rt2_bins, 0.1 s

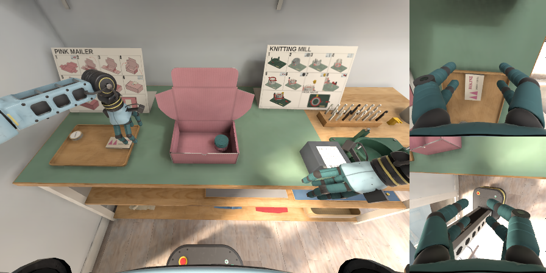R 288 -300 951, 7 53 -85, 5 -85 -53, 30, tips 19 -23 131, 19 23 131, -19 23 131, -19 -23 131. L 537 287 896, 1 -8 -100, -100 -5 -1, 73, tips 18 45 131, 19 -45 131, -19 -45 131, -19 45 131. Base. Head 0 51. Camera 129 0 1372, 63 0 -78, 0 -100 0

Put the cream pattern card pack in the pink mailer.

0 128 128 128 128 128 128 187 128 128 128 128 128 128 128 128 128 128 128 128 129 148 124 132 128 124 86 128 128 128 128 128 128 128 128 128 128 128 128 128 128 128 128 128
